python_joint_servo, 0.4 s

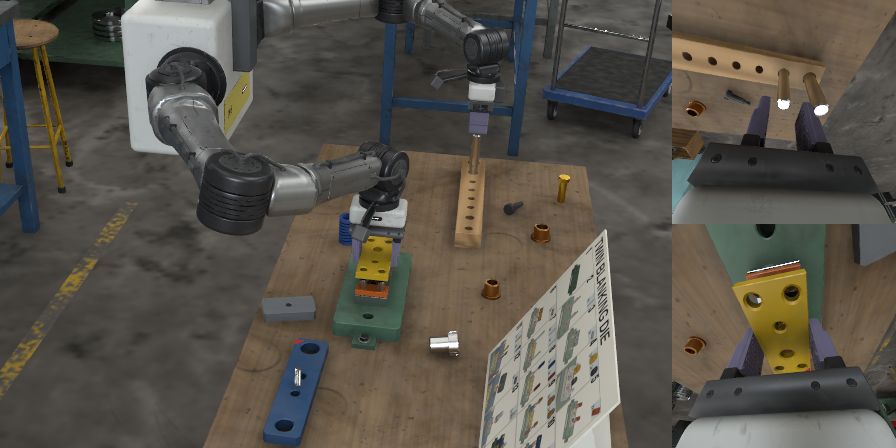R joints 92 65 -104 125 84 -80 -30, 411 -301 95, 0 0 -100, -100 0 0, 56. L joints 92 38 -94 92 92 -87 54, 571 193 150, 0 0 -100, 0 100 0, 34. Torso joints 322. Base. Camera 547 -1825 1003, -12 87 -49, 99 15 3
right.servo_j([1.605, 1.142, -1.810, 2.179, 1.461, -1.392, -0.524])
right.gripper.move(0.056)
left.servo_j([1.611, 0.655, -1.648, 1.603, 1.600, -1.517, 0.947])
left.gripper.move(0.034)
torso.move(0.322)
base.move(0.000, 0.000, 0.000)

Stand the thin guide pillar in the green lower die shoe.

right.servo_j([1.575, 1.132, -1.819, 2.165, 1.437, -1.370, -0.523])
right.gripper.move(0.046)
left.servo_j([1.543, 0.649, -1.667, 1.592, 1.542, -1.460, 0.946])
